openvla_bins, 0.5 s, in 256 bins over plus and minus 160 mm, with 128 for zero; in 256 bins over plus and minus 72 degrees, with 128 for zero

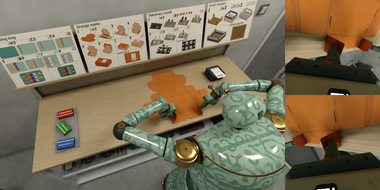R 434 88 1133, -46 65 61, 84 9 54, 0. L 208 143 1091, 47 43 77, 84 -50 -23, 0. Base. Camera 1007, -1 -61 -79

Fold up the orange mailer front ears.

109 151 148 133 141 118 0 148 141 155 123 115 138 0 128 128 128
